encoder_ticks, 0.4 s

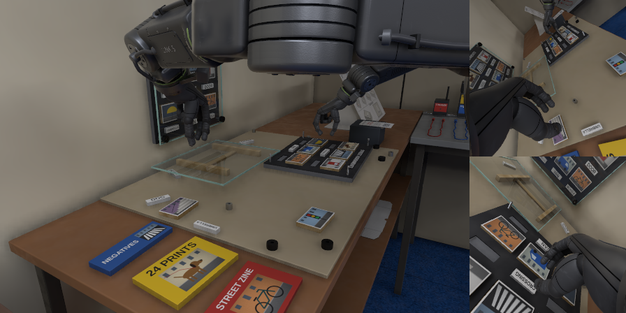R joints 95 78 -116 120 48 -45 57, 478 -316 102, 0 0 -100, 100 8 0, 24, tips 13 21 104, 20 57 105, 6 58 105, -8 34 55, -18 33 50. L joints 99 55 -101 81 127 -66 -61, 554 255 216, 0 0 -100, -21 98 0, 25, tips 13 -20 105, 20 -58 106, 5 -58 105, -8 -34 55, -18 -33 50. Torso joints 724. Base. Camera 144 754 394, 51 -80 -32, -84 -54 -2
3129,2932,725,3412,2589,1531,2694,24,13,21,104,20,57,105,6,58,105,-8,34,55,-18,33,50,3172,2679,894,2967,3495,1298,1356,25,13,-20,105,20,-58,106,5,-58,105,-8,-34,55,-18,-33,50,724,0,0,2048

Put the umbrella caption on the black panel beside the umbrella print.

3129,2932,725,3412,2589,1531,2694,24,13,21,104,20,56,105,6,58,105,-8,34,55,-18,33,50,3004,2622,906,2888,3506,1336,1150,25,13,-21,104,20,-58,106,5,-58,105,-8,-34,55,-18,-33,49,724,0,0,2048
